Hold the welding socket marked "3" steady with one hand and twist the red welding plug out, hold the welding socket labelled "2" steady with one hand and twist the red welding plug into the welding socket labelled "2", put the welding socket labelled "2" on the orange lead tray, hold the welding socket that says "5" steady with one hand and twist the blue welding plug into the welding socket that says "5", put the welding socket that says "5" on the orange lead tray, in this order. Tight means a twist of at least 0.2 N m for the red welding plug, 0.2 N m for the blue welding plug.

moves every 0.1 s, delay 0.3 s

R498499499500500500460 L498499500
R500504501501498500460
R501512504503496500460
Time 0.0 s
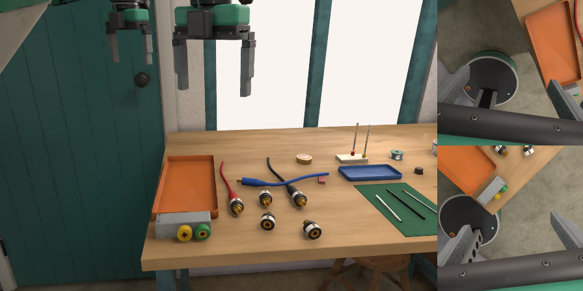C522 R494529374499600500587501451110e481479282 L438525459500600500587500450110e348485472

R504525509506492500463 L499499499
R508539514509487500500
R510549517511483499500
R511554519512482498500e517549498
R511555520513482497500e510536498
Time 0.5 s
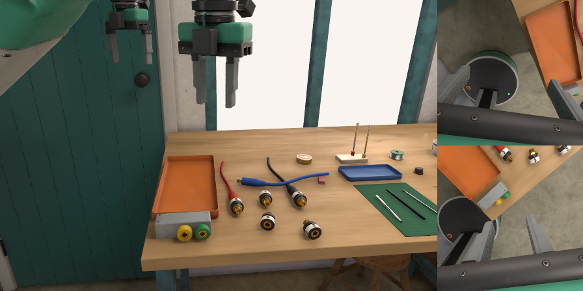C522 R497539378498600508592505462044e487490281 L438525459500600500587500450110e348485472

R510556521513481497500e507526500
R510554520513482496500
R511554519512483495500
R509551517511486495500
R506545514508490496500
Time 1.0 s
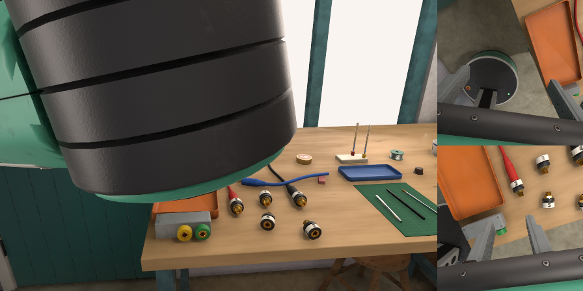C522 R503569389495595530600506496044e492508281 L438525459500600500587500450110e348485472

R503534509505494497500
R500521505503497499500 L498499500
R499510502
R499503501
hold
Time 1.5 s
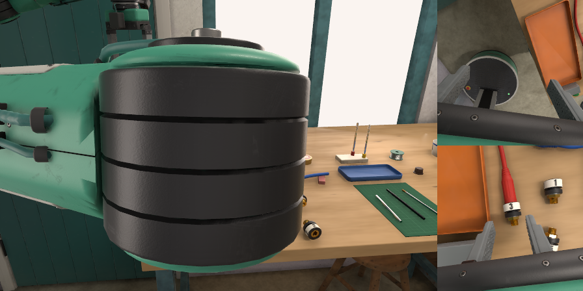C522 R506590396494591542599500514044e496518284 L439525459499600500587500450110e348485472

hold
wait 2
R499498499
R498497499
hold
hold
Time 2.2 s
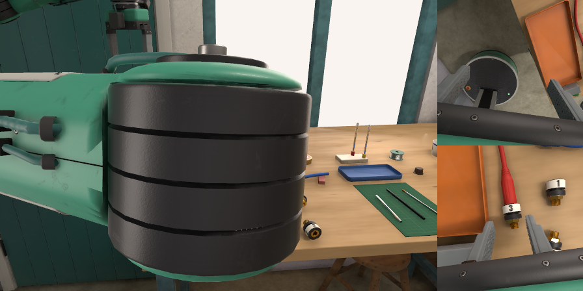C522 R506591397494591542599500514044e496519284 L439525459499600500587500450110e348485472

R499500500
R499505502
R500511505
R500518507
R499522507
R498518505
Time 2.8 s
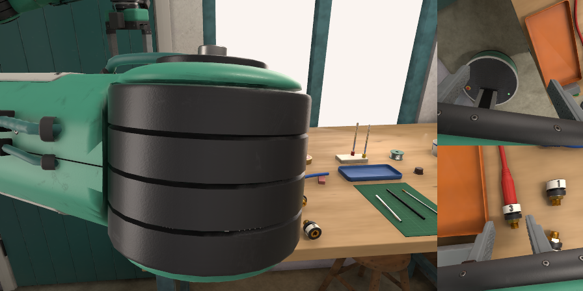C522 R506593397494591542599500514044e496522285 L438525459500600500587500450110e348485472

R498511503
R499504501
hold
R499499499
R498499499500500500460
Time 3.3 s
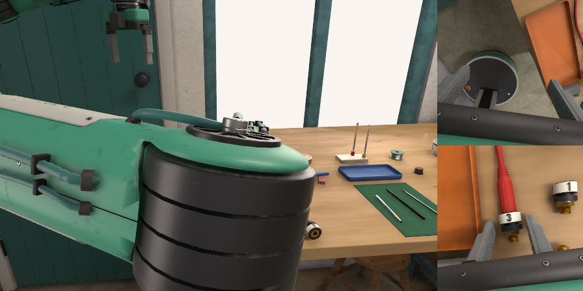C522 R506602400494591542599500514044e498530287 L439525459499600500587500450110e348485472

R498499499500500500460
R499498500500500499460
hold
R499499500500500500500
hold
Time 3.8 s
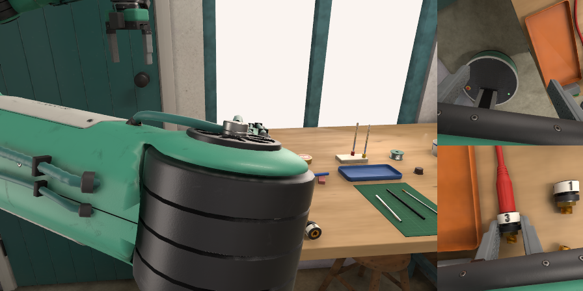C522 R506602400494591542599500514029e498530287 L438525459499600500587500450110e348485472

hold
L504499490496498497460
L511499478491495493460
L520496462484491489460
L527492448477488485470
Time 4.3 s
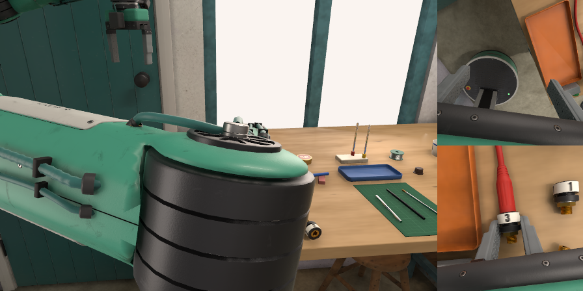C522 R506602400494591542599500514029e498530287 L439525457501600497587498451096e348485472

L529486437471486485500
L529479433467484486500e508524505
L527470434463483489500e508524504
L523463438461482492500
L519459444459482496500
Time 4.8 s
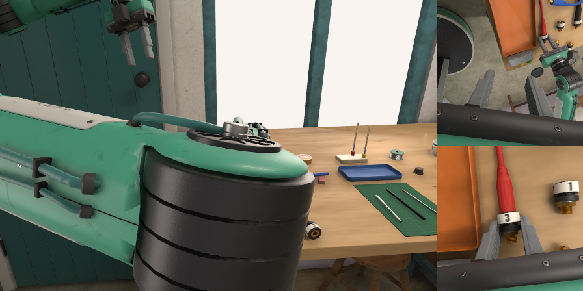C522 R506602400494591542599500514029e498530287 L454520430529587460590462482044e351495475

L515456450458484500500
L513453457457485504500
L511454465458485507500
L510456472458486510500
L510460480459487512500e505509498
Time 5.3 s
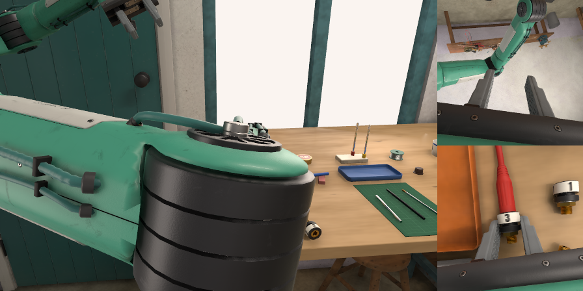C522 R506602400494591542599500514029e498530287 L465498402551541425585467540044e355507476

L510464487459488514500e504504498
L511469492460488515500
L511474496460489517500
L511476500460490517500
L509478505459492515500
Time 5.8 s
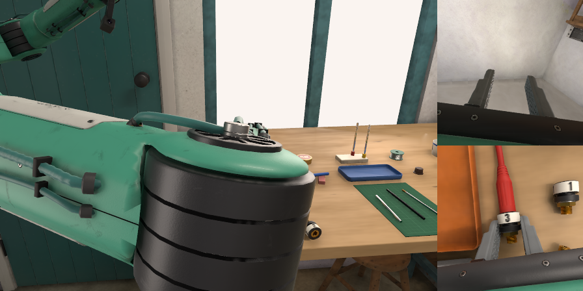C522 R506602400494591542599500514029e498530288 L472479392567497426572528563044e357509475

R499498499 L507478507458495514500
R499493500 L505479510458498512500
R499485500 L503480512458499510500
R499474500 L502483516457500510500
R499465500 L502489516458501510500
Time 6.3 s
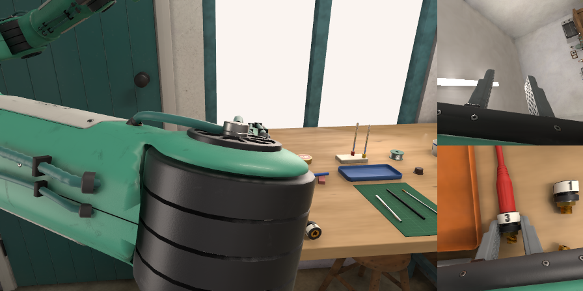C522 R506601400494591542599500514029e498530287 L477467395579468448550583526044e360510473

R499459501501499498500 L505498516458501512500
R499459502502497496500 L507509515459501515500
R502462506504493491500 L510523511462501520500
R503467512507488486500 L510537507466499525500
R501470519510484481500 L509552501472498530500e503499497
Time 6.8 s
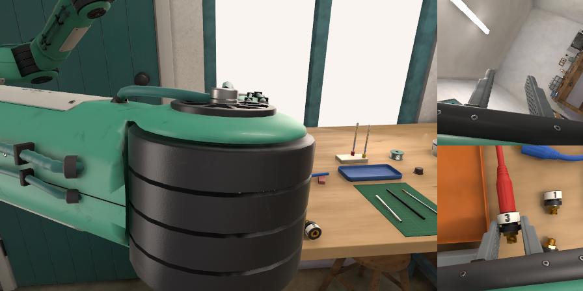C522 R506584401496591542599497515029e497523286 L481465404588458479529585455044e368528468

R499473524513482478500 L505564495478497534500e502489499
R493473528516481478500e500501499 L498570490484497536500
R487473530518480479500 L490573486489498537500
R480472531520480480500 L479570483493499538500
R473474531522480483500 L472567483496500537500
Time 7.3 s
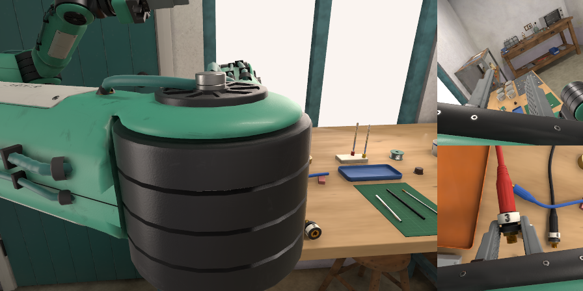C522 R506569411511579561583459538029e496523285 L485495403600506494491557419044e370528466

R466472530524480485500 L467556492502498534500
R460472527525480488500 L465543507510495529500
R453471522526480490500 L466528528521491524500
R450472516527480492500 L468516545530488519500
R452475509525482495500 L472506551532488516500
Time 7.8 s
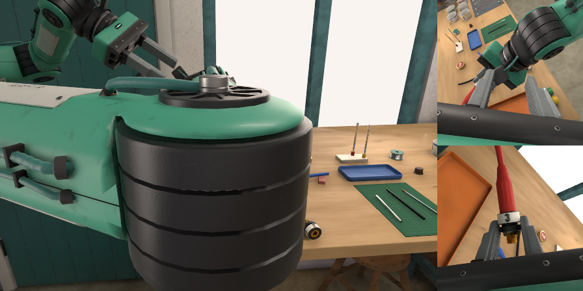C522 R492554427503545589550422537029e497524286 L471527399577563499465542416044e370521465

R456478504522484498500 L476502548530490515500
R463483501517487499500e501522504 L481500540525491512500e498479496
R472487498513491500500e500522502 L486499529518493509500e498477494
R482493497507495500500e499515501 L491499517511496506500
R492495498503498500500 L495497507
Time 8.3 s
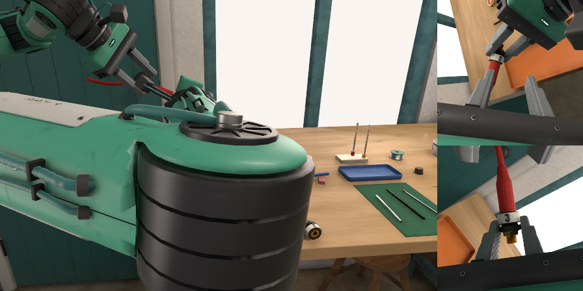C522 R469542433476505597534407513029e498531288 L457532423552571548462569438044e367503465

hold
hold
hold
hold
hold
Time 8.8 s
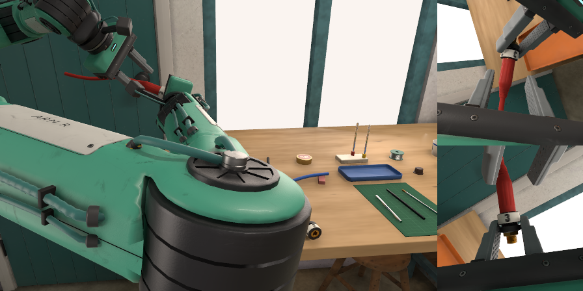C522 R465540432471499596534406509029e498535288 L455532427546569556461572444044e366498464

R498499498 L498498499
hold
hold
L498499499
hold
L500501501500500500494
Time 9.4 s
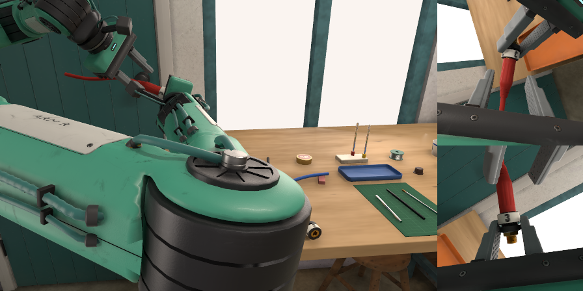C522 R465540432471499596534406509029e498535288 L454532427546569556461573444044e366498464

L503504505
L506509509
L509513513
L509514514
L506510509
L503505505
hold
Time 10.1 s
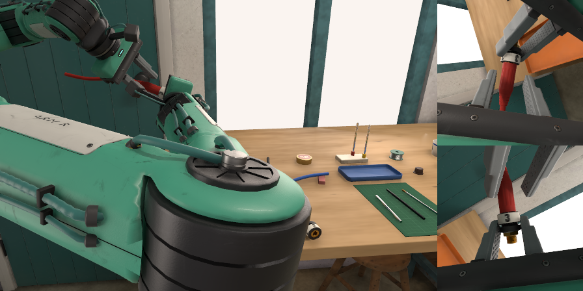C522 R465540432471499596534406509029e498535288 L458537432546569556460572444038e366501465

hold
L498499499500501500462
hold
hold
hold
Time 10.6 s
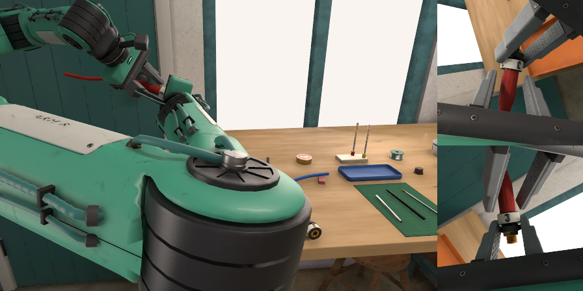C522 R465540432471499596534406509029e498535288 L460539433546569556460572444038e366502466

hold
hold
L498499499496498501500
L498499499491497502500
L498499500486495504500
L498500500482494505500
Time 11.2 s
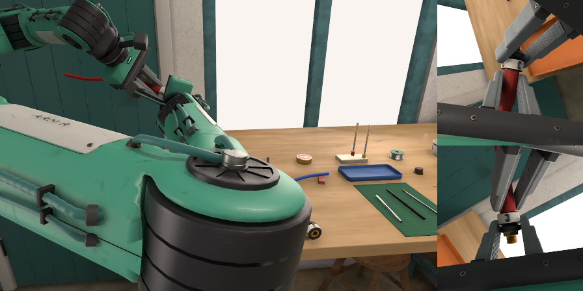C522 R465540432471500596534406510029e498534288 L460539433546570555460571442021e366503466

R499499500502500500500 L498500500479493506500
L498500499476492506500
L498499498475491507500
L498499498475491507500
L498499498476492506500e503514500
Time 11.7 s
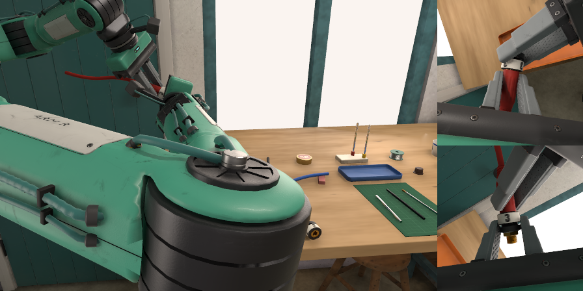C522 R465540432472499596534406509029e497535288 L460540433533589532463543418021e367510467

L498499498476492506500
L497499498475492507500e501506501
L498499498475492507500
L498499497476492507500e501512500
L498500497476492507500
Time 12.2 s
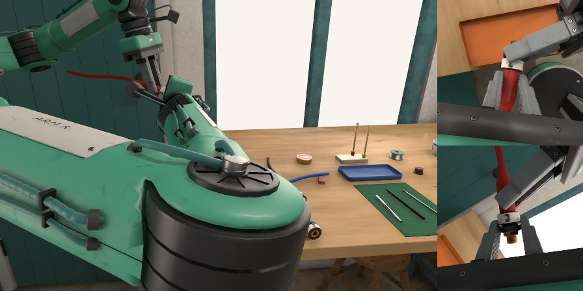C522 R465540432472499596534406509029e497536288 L459540433519598491475496403021e367517468

L498499497475492507500
L498499498475492507500
L498498498475492507500
L498498498476492507500
L498499497476492507500
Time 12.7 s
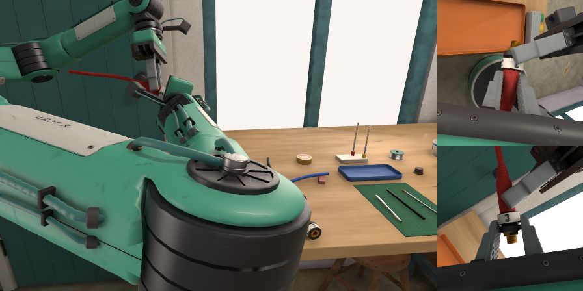C522 R465540432472499596534406509029e497535288 L459539433512586450494450413021e367527469

L498499497475492507500
L498498498475492507500e495526499
L498498498475492507500
L498498498475492507500
L498498498475492506500
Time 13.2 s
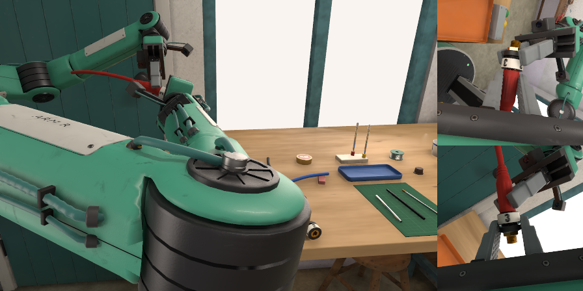C522 R465540432471499596534406509029e497535288 L459539432514556418514417445021e365541468

L498498498475492506500
L499498498475493507500
L499497498475493507500
L499497498475492507500
L498497499475492506500
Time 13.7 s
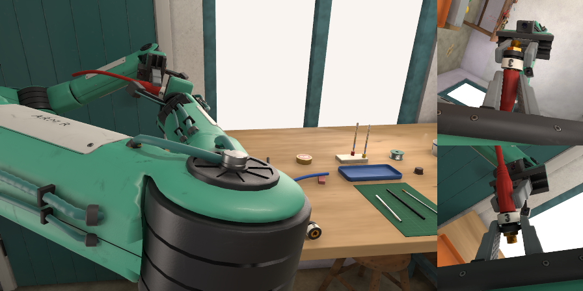C522 R465540432471499596534406509029e497535288 L460539432524516404530405491021e361560466

L498497499474492506500
L498497499474492506500
L499497499476493506500
L499498500481494505500
L498498500487496503500
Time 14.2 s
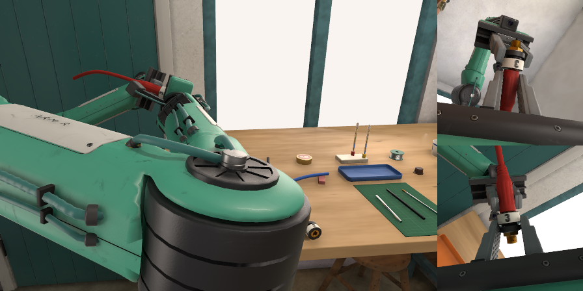C522 R465540432471499596534406509029e497535288 L460538432539475411539417540021e353582458

L497498500492498502500
L497498499496499501500
L497498499500500500500
L496498500503501499500
L495497500
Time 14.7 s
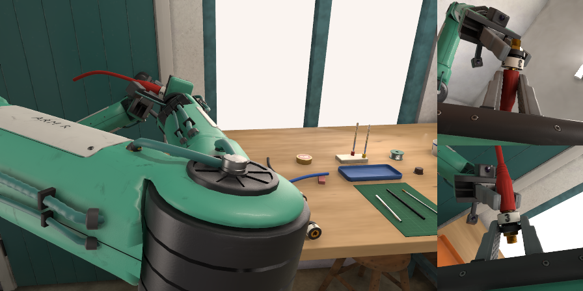C522 R465540432471498596534406509029e497535288 L459538432547459422540431560021e349592451

L495497500500500499500
hold
hold
hold
L494497500
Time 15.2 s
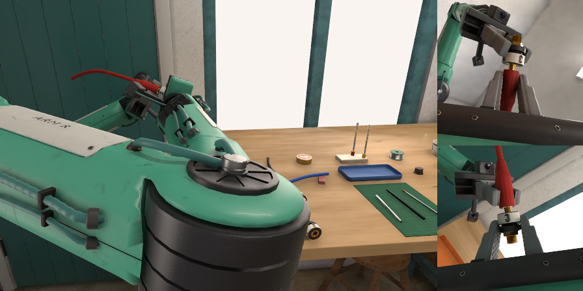C522 R465540432471498596534406509029e497535288 L458537433547461421540430559021e348591452

L489495501
L487494502
L489496502
L492496501
L494495499
L497490494
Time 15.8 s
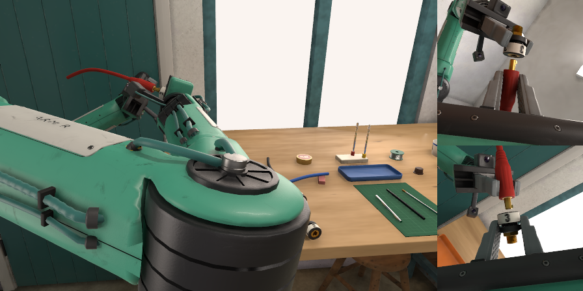C522 R465540432471499596534406509029e497535288 L454536433547460421540429559021e345592454

L500487490
L500490491
hold
hold
hold
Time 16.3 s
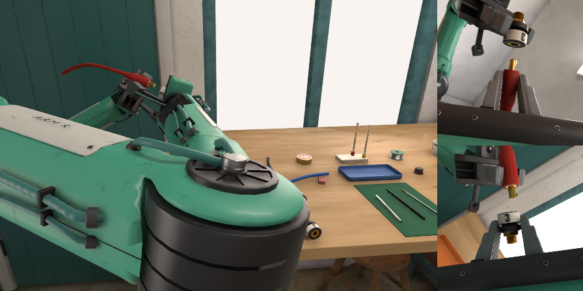C522 R465540432471498596534406509029e497535288 L453532431547460421540429559021e346592454

hold
hold
hold
hold
R503505495495501503500
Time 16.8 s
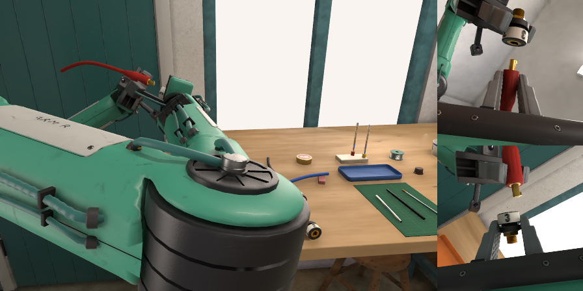C522 R465540432471498596534406509029e497535288 L453532430547460421540429559021e346592454

R509513490489502507500
R518524483481503513500e496433495
R526533478474506518500e493409502
R532538474469509521500e487395517
R532541472467512522500e484399536
R533544472467516522500e483413550 L499500500
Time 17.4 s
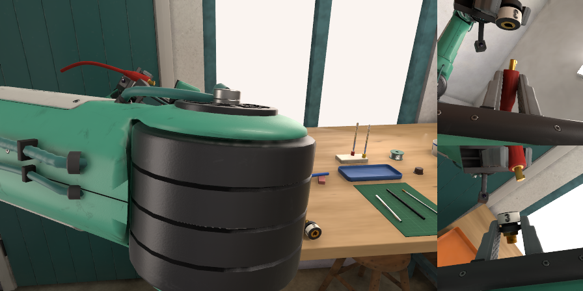C522 R472549427474514595548416526029e496510286 L453532430547460421540429559021e346592454

R534542472468518520500e482424565
R535542471468521518500e482438577
R535541471469524517500e485457578
R532540473472524514500e492479567
R528539475476522510500e499496556
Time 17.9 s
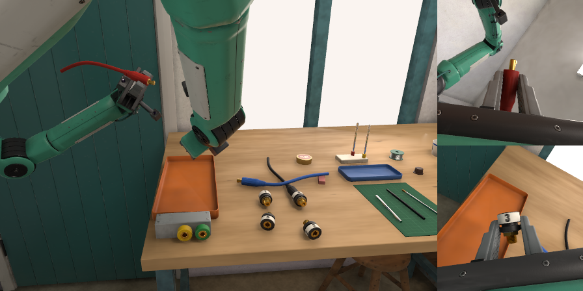C522 R491571413483559579583466544029e486466313 L453532430547460421540429559021e346592454

R520537481483517506500e508511535
R512534488490511504500e515520519
R505528494496505502500
R501521498
R498512500
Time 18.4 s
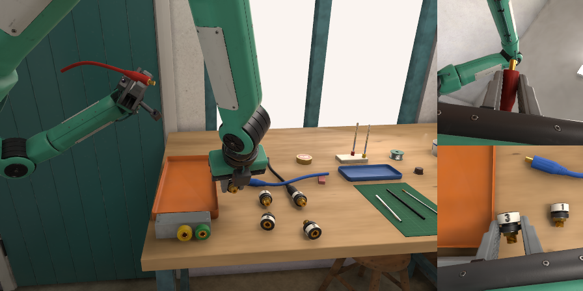C522 R505593401493586551599499516029e487464337 L453532431547460421540429559021e346592454

R498506500500500499500
hold
hold
hold
hold
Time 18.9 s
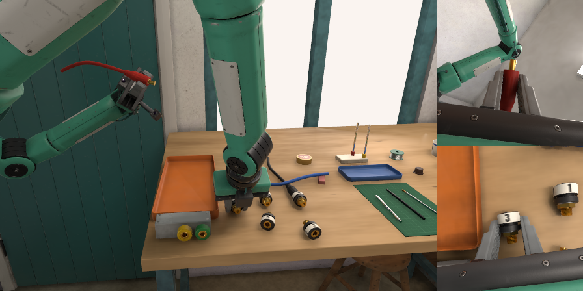C522 R506602400493587550599500514029e492471336 L453532430547460421540429559021e346592454

hold
hold
R500498500
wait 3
R498499499500500500513
hold
hold
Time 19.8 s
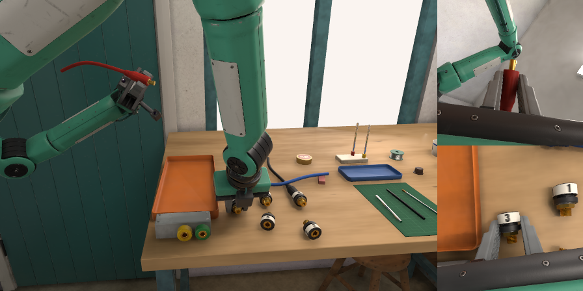C522 R506602400493587550599500514029e492471336 L453532430547460421540429559021e346592454

hold
R499497499
R499493498
R499486496
R500479494
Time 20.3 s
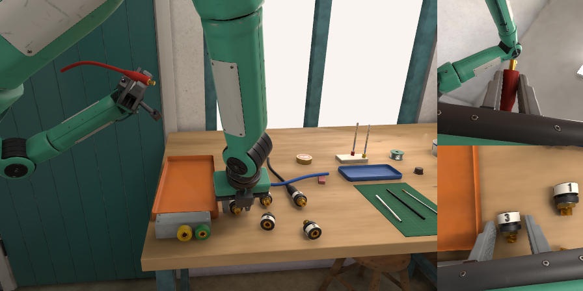C522 R506602400493587550599500514042e492470336 L453532430547460421540429559021e346592454

R501476493499496497500e485481504
R504479492497489494500e486483505
R508484492494481490503e488487508
R511490493491473486500e493492510
R514493494490467483500e496495511
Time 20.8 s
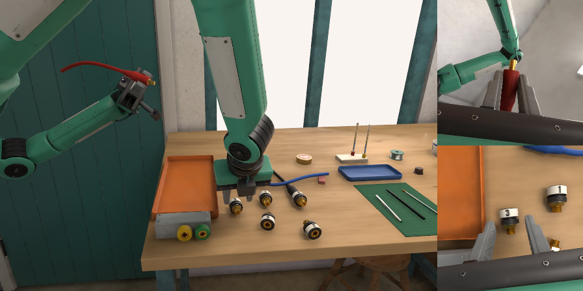C522 R508592397494588548598496521042e485461336 L453532430547460421540429559021e346592454

R515495494489464484500e498499510
R514495493489462485500e501502506
R515495492488461487500e504504501
R515495492488461489500e508508495
R515495492488461490500e511513489
